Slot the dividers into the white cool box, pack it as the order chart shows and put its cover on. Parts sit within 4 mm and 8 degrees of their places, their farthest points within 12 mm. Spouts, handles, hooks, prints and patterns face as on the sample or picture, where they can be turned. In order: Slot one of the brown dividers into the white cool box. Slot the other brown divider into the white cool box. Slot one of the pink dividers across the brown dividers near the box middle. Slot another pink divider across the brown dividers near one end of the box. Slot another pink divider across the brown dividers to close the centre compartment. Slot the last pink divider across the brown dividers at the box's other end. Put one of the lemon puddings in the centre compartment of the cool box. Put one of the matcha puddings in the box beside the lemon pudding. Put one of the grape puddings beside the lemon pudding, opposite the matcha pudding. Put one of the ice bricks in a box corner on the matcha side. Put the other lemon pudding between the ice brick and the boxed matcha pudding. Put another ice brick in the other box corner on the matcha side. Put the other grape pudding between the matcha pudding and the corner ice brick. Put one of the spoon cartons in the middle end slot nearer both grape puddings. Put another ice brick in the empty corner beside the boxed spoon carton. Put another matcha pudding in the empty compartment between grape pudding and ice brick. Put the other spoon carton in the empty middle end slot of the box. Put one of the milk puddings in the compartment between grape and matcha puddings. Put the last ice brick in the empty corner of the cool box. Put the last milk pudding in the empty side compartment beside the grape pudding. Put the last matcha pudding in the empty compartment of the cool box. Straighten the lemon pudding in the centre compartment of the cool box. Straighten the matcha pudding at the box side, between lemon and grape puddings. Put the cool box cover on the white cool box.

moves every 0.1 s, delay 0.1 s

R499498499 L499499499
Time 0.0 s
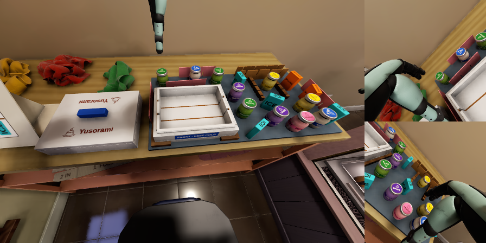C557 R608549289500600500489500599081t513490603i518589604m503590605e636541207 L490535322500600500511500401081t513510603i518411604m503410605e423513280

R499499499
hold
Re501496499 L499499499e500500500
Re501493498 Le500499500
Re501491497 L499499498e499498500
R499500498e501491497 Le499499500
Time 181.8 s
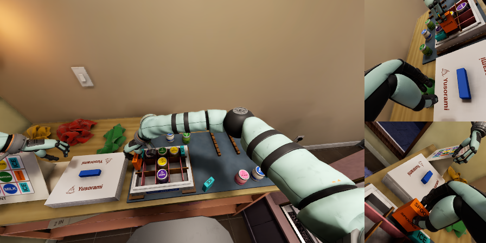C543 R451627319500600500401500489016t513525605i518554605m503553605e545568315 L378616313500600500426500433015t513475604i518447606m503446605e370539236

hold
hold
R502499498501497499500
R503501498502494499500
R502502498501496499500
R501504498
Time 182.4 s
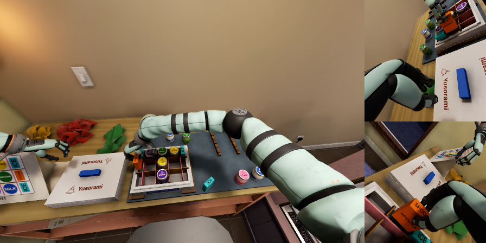C543 R451628319501600502401501484016t513525605i518554605m503553605e545569314 L378616313500600500426500433015t513475604i518447606m503446605e370539236

R501507499
R502510499
R502512499
R501514499
R501516499
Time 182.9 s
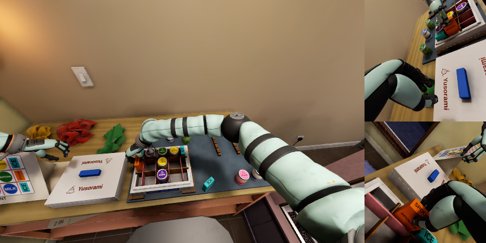C543 R451633319502600501401502484016t513525605i518554605m503553605e544572313 L378616313500600500426500433015t513475604i518447606m503446605e370539236

R501516499
R501514499t500510497i499495499m501497499
R501510499
R501507498
R501505499
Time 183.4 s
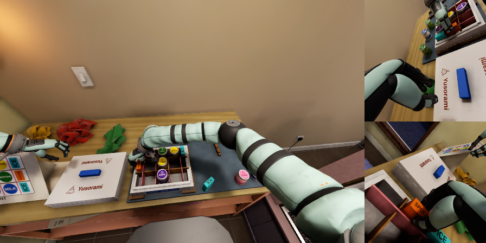C543 R451642319502600501401502484016t513526604i517554605m504554605e543578312 L378616313500600500426500433015t513475604i518447606m503446605e370539236

hold
R502500499
hold
hold
hold
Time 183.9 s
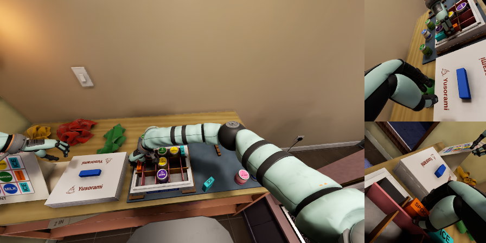C543 R451643319501600501401502484016t513526604i517554605m504554605e542579311 L378616314500600500426500433015t513475604i518447606m503446605e370539236

R501499499t500505499i500497500m500498500
Rt499500500i500500501m500499500
Rt500499500i500501500m500501500
R501499499t500498500i500502500m500502500
R501498499t500498500i500503500m500503500
R501495498t500498500i500503500m500503500
R501488498t500493500i500507500m500507500
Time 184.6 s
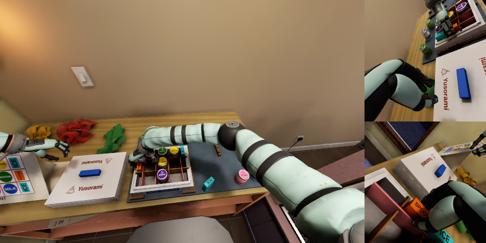C543 R451643319502600501401502484021t513523605i517557606m504556606e543579311 L378616313500600500426500433015t513475604i518447606m503446605e370539236

R502480499i500505500
R504469499500498501500
R508460498500494501500
R519462495500486500500m499501500
R531471492499478500500t500499500
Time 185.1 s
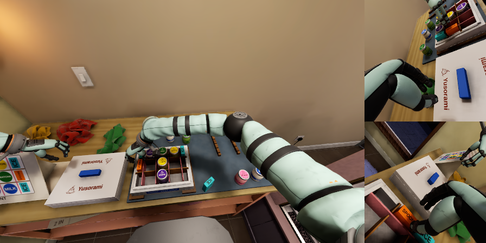C543 R454628318501600502403501477033t513517605i518562606m504563606e546572314 L378616313500600500426500433015t513475604i518447606m503446605e370539236

R538482491499473500500
R540492491499472500500
R540497491499471499500
R540499491500471499500e517501501
R539499491500471500500e516499501
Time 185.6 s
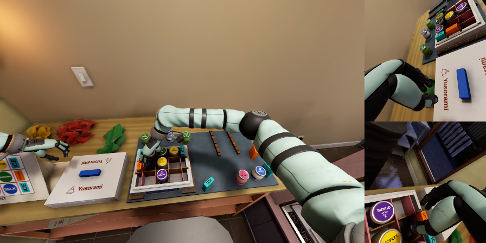C544 R474622314500600502426501433034t513516605i518562606m503563606e559571315 L378616313500600500426500433015t513475604i518447606m503446605e370539236

R539499491499471499500
R540499491499471499500
R540500491500471499500
R540499491500472499500
R540499491499471499500
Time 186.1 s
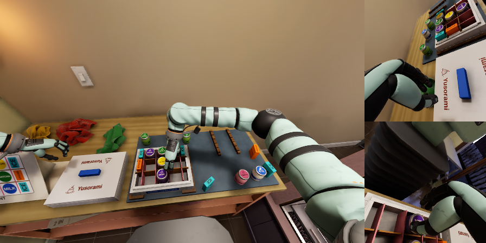C544 R495621310499600502472502404034t513516605i518562606m503563606e568570315 L378616313500600500426500433015t513475604i518447606m503446605e370539236

R540500490499471499500
R540500490500471499500
R540499491500471499500
R540500491499471499500
R540502491499471499500
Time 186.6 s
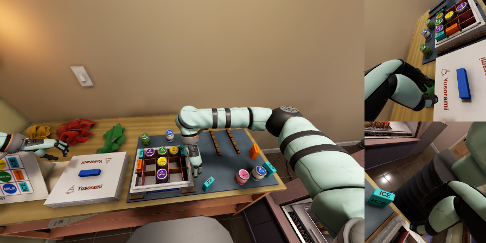C544 R518621305498600501531501405034t513516605i518562606m503563606e579566314 L378616313500600500426500433015t513475604i518447606m503446605e370539236

R538506491500472499500
R531517493500478499500
R523526495500484499500
R513525496500491498500
R505518498
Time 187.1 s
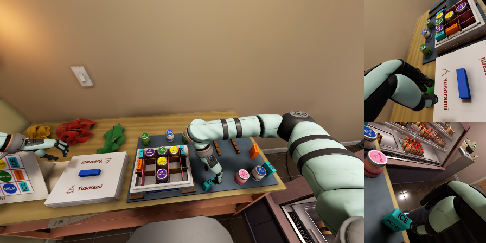C544 R532630302499600501562501421034t513516605i518562606m503563606e585569312 L378616313500600500426500433015t513475604i518447606m503446605e370539236

R501509499
R500502499
hold
hold
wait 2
R501505499
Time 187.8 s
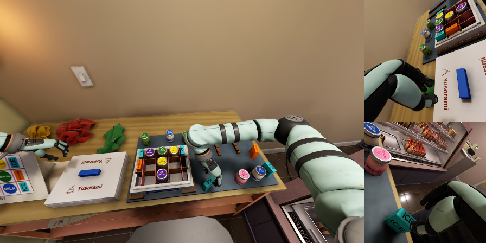C544 R532634302500600501563500422034t513516605i518562606m503563606e585573311 L378616313500600500426500433015t513475604i518447606m503446605e370539236

R501511498499499501500
R502516498
R502519499500499500500
R501517499
R501514498
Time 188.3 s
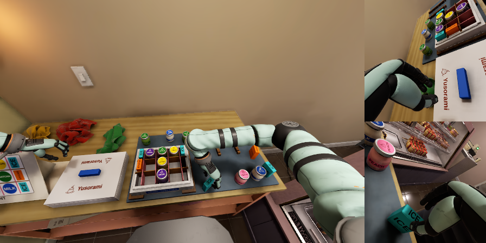C544 R533642302500600499564499423034t513516605i518562606m503563606e584580309 L378616313500600500426500433015t513475604i518447606m503446605e370539236

R501510499
R501507499
hold
hold
hold
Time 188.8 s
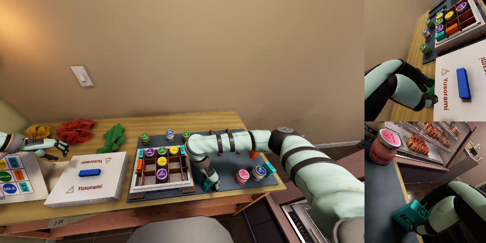C544 R533647301500600500564500423034t513516605i518562606m503563606e584583308 L378616313500600500426500433015t513475604i518447606m503446605e370539236

Rt500506500i500493500m500494500
hold
Rt500506500i500493500m500494500
Rt500505500i500493500m500494500
Rt500505500i500493500m500494500
Rt500505500i500493500m500494500
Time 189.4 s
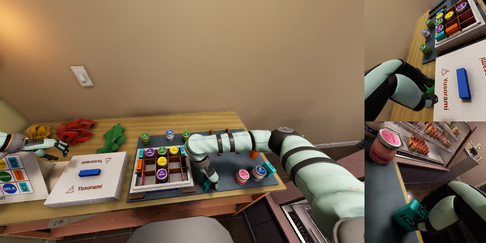C544 R533646301500600500564500423020t513522605i518555606m503556606e584583308 L378616313500600500426500433015t513475604i518447606m503446605e370539236

Rt500500499i500498499m500494499
Rt501506498i500494498m500498499
Rt501513496i500491497m501497498
Rt502520494i499488496m501497498
R501495499t502520494m500495498
